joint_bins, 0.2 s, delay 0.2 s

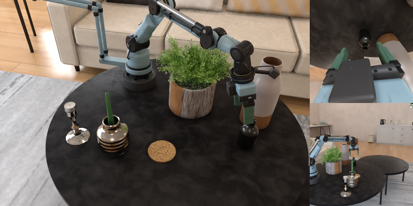R joints -54 39 96 7 80 125, 301 452 590, 0 22 -98, -95 -29 -7, 90. Camera 1006 341 1159, -75 -20 -63, -25 97 0

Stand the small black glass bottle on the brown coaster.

128 129 132 132 126 129 243
